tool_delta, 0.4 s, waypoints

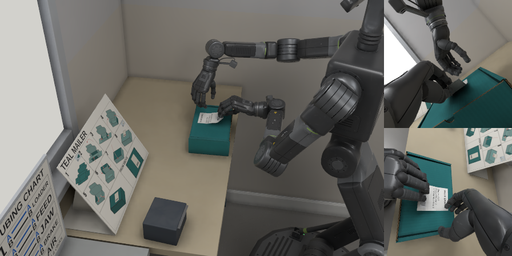R 76 953 1514, 16 97 20, -61 25 -75, 45, tips 15 17 124, 22 77 125, 4 77 125, -12 77 122, -27 79 109. L 131 973 1453, -74 66 11, 64 75 -18, 0, tips 15 -43 124, 21 -54 125, 4 -53 125, -12 -51 121, -27 -51 109. Base. Camera 1901, 0 59 81, 100 -1 0

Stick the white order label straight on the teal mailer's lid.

R511525520500500499501t500500500i499500500m500500500r500500500 L501503500499500500500t500490496i499508497m500506497r500499500l500500500 B500500500
